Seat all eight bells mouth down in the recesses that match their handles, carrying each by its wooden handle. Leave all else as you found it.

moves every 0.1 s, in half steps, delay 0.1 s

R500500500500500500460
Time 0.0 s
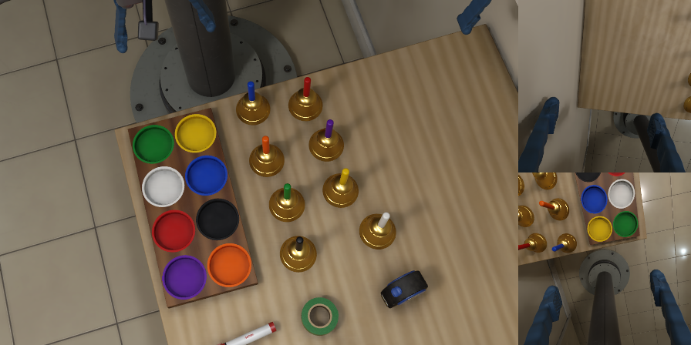C571 R459737390500600500403500476124e377687377 L592742398500600500403500476124e517711413

R512504496500500500460 L502498487
R533512491500500500460 L502494468e507488500
R560522483498496499500 L505494436500502500500e516484501
R582534475494490494460 L508496406500506500500e528480502
R593540473489482488460 L507502394500508500500e540488505
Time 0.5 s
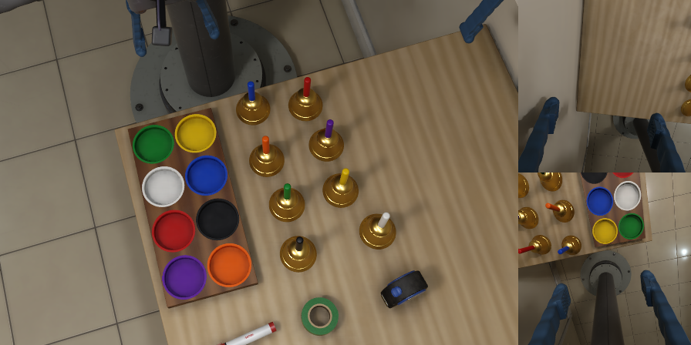C571 R463739389500600500403500476101e381688376 L592742393500600500403500477124e519710413

R594544472485472483460 L506504395498510499500e544486506
R593544473480466479500 L505504414e540490505
R591544472478462478500 L504504433
R590544474476462479500 L502504458
R591544472476462479500 L501502477
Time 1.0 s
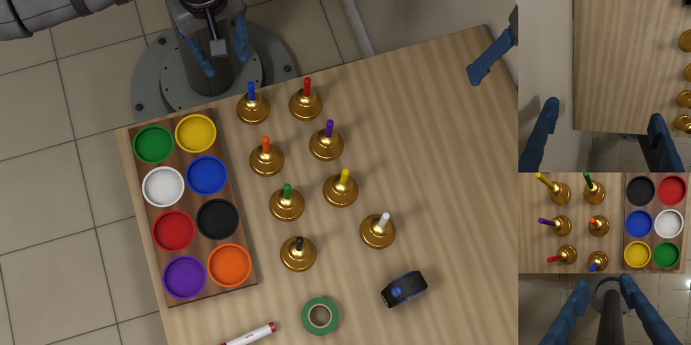C571 R483748383512599490410507456042e393693374 L593742374500600501402500482124e527707414

R590546474473462479500
R590546474472462481500
R587546474471462483500
R587546474471464483500
R584548475471466483500e534546499
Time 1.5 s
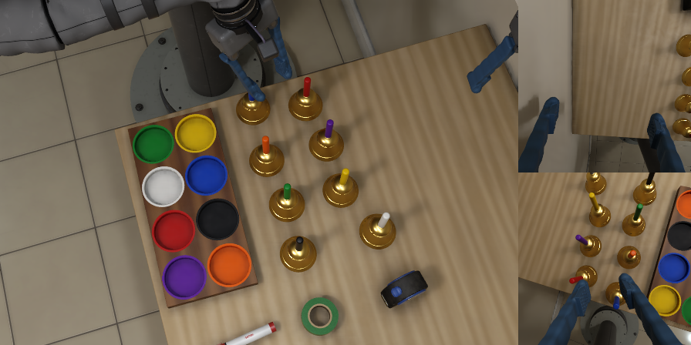C571 R501758377528593478426506433042e401700373 L593742372500600500402500482124e528708415

R580548474473470487500e536548500
R567544480478478490500
R551538486
R530528491
R515516496
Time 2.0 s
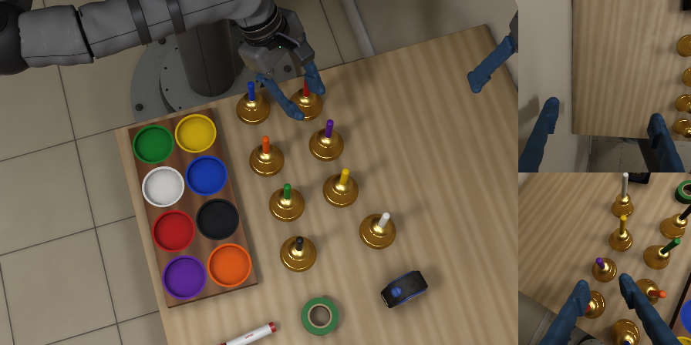C571 R515767373538587470438500421042e408708373 L593742372501600500402500482124e528708415

hold
hold
hold
R514518490
R531536480
R545560470e536522507
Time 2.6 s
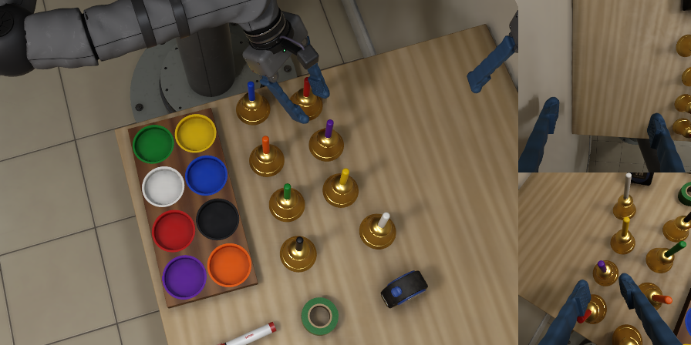C571 R516768372539587469438500421042e409709373 L593742372500600500402500482124e528708415

R544572467e539524507
R535572473e532526507
R522560481
R511540491
R504524498
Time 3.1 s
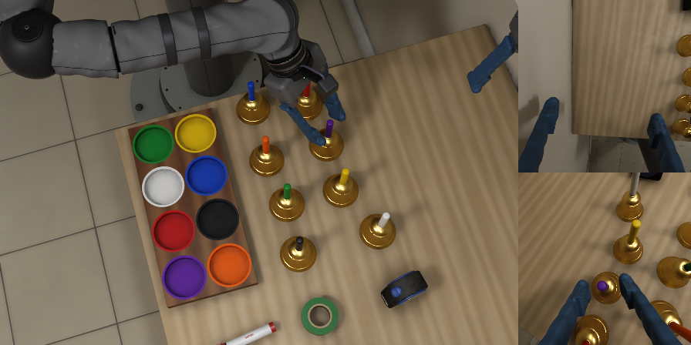C571 R524781366539587469438500421042e417715374 L593742372501600500402500482124e528708415

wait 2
R500500500
R500500500500500500460
R500500500500500500460
R500500500500500500460
hold
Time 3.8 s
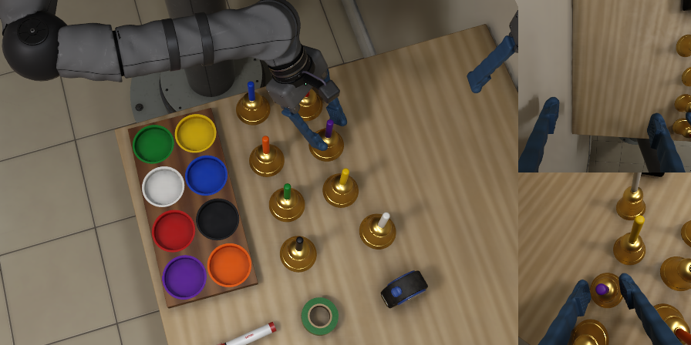C571 R524784366539587469438500421042e417716374 L593742372500600500402500482124e528708415

hold
R500500500500500500474
hold
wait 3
R498474499
R496446495
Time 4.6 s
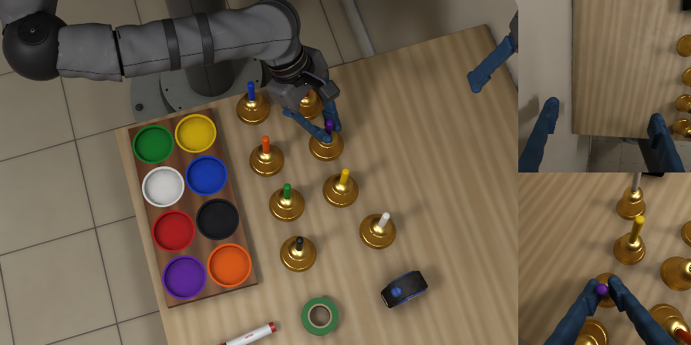C571 R524784366539587469438500421011e417716374 L593742372500600500402500482124e528708415

R489406488501504498500
R478384478500508500500
R461374462500514500500e466426494
R445380446500520500500
R427402426500522500500
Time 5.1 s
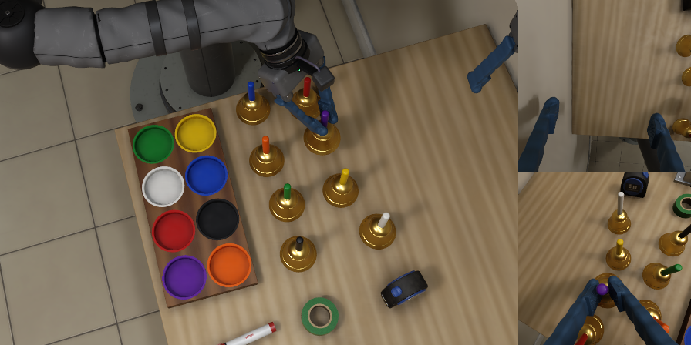C571 R520765362538587467435500424011e414705374 L593742372500600500402500482124e528708415

R412424412500524500500
R402452402500524500500
R395472398500524500500
R392494396500524500500
R393510394499524502500e422514501
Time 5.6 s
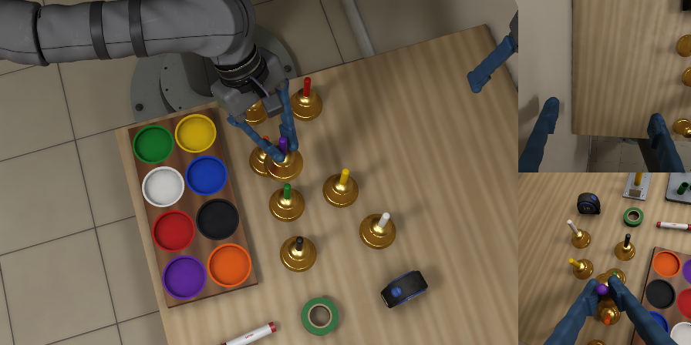C571 R502752344532587462423501436011e399697373 L593742372500600500402500482124e528708415

R393524394499524502500
R394534397499524502500
R395544398500524500500
R397552402500524500500
R402562405500524500500
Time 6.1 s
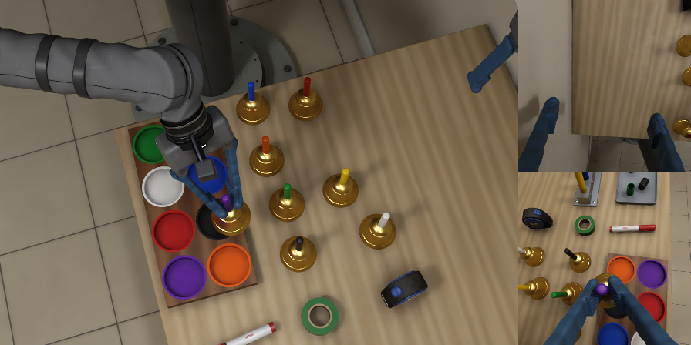C571 R480758323525587457414500450011e384701374 L593742372500600500402500482124e528708415

R406568410500522500500
R418572421499520502500
R431572434499516502500
R454562457497512501500
R472548474
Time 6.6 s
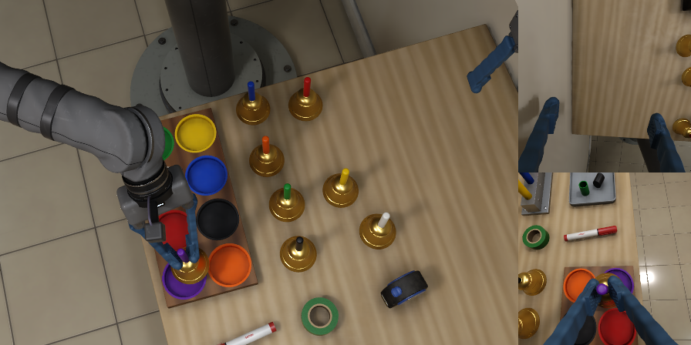C571 R463772307519587454407500462011e377708375 L593742372500600500402500482124e528708414

R486530488
R494514494500500500500
hold
hold
hold
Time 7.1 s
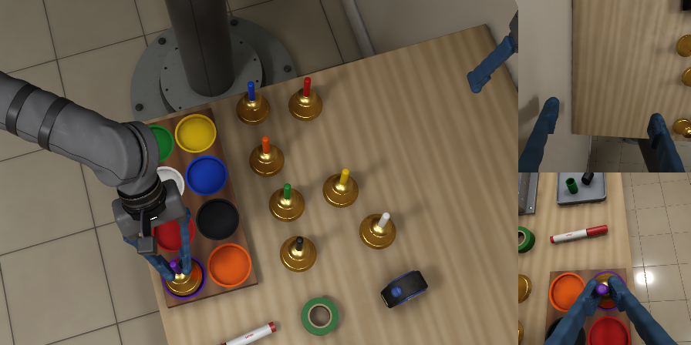C571 R460777304518587453407500464011e376712375 L593742372500600500402500482124e528708414

R500508500
R500518500
R500526500
R502526501
R502520501
R500514500500500500531
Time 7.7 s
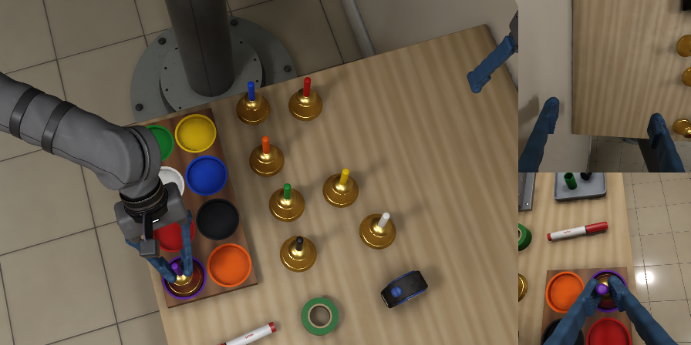C571 R460781304518587453407500464011e376713375 L593742372500600500402500482124e528708415

hold
hold
hold
hold
hold
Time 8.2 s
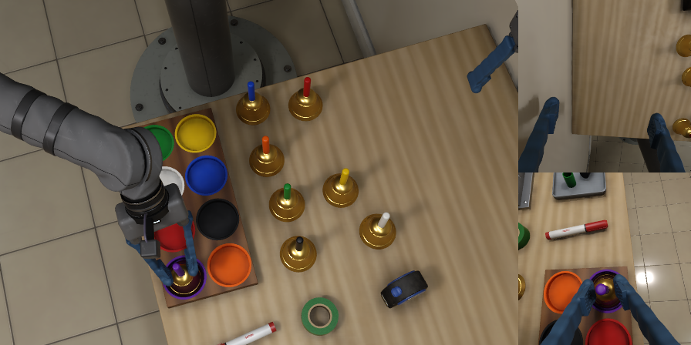C571 R460782304518587454407500464039e377714375 L593742372500600500402500482124e528708415

hold
hold
R499476502
R501448503
R506410506500496500500
R516388516500492500500e494448501
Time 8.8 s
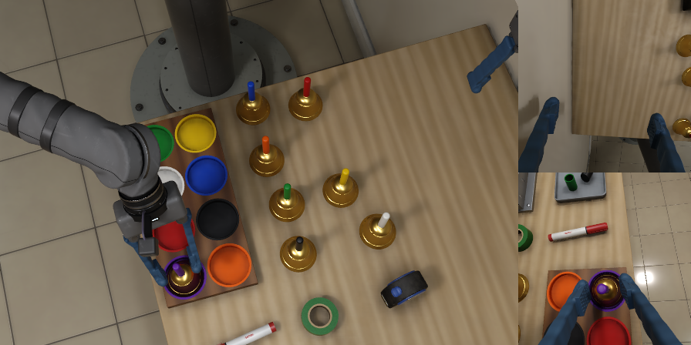C571 R460778304518587453407500464042e376713375 L593742372500600500402500482124e528708415

R535388538500486500500
R557406562502482501500
R579440587502478501500
R592468600502476501500
R597494606500476500500
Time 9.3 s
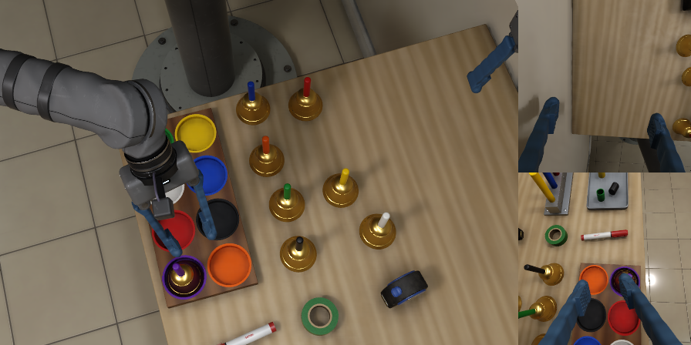C571 R468760313522587455411500455042e377703375 L593742372500600500402500482124e528708415

R599508608500476500500
R596520608500478500500
R594526607501478498500
R585530596501480498500e555520494
R573534581501484498500
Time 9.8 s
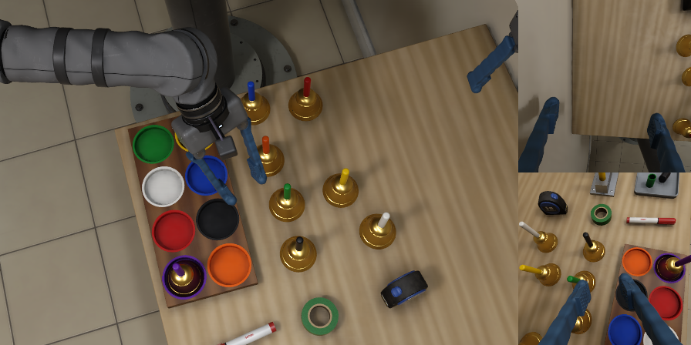C571 R488761334529587459419499442042e387702373 L593742372501600500402500482124e528708415

R551534556
R530534535500494500500
R515524517
R506514506
hold
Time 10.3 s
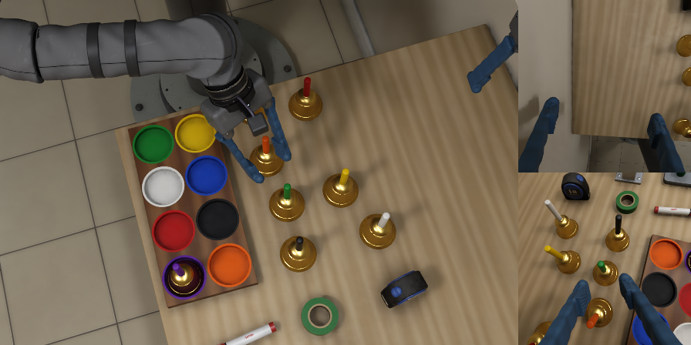C571 R498768345532587461423500436042e394706372 L593742372501600500402500482124e528708415

hold
hold
hold
R512518486
R525536471
R534560460
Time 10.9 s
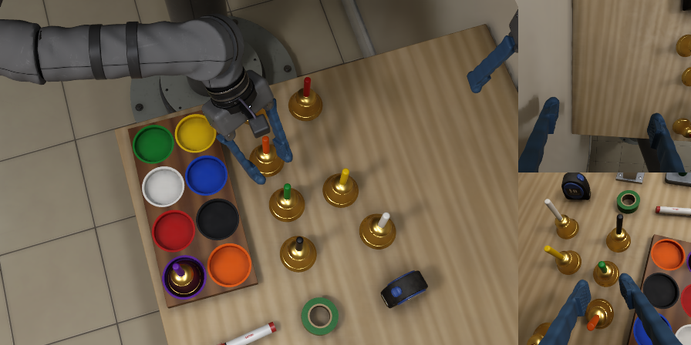C571 R499769345532587462424500436042e395706372 L593742372501600500402500482124e528708415

R536572457
R528570469
R519560479
R509540490
R503524495
